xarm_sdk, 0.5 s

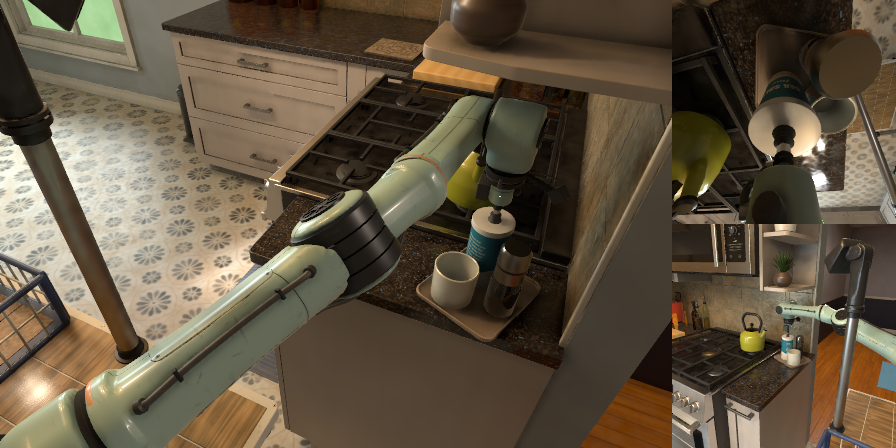R 575 671 151, 2 5 -100, 0 -100 -5, 40. Camera 592 -55 691, -33 70 -63, 90 43 0
arm.set_servo_cartesian([574.5, 671.4, 151.0, -177.2, -1.3, 0.0])
arm.set_gripper_position(850)

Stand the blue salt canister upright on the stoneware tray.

arm.set_servo_cartesian([572.1, 662.8, 167.4, -177.2, -1.3, 0.1])
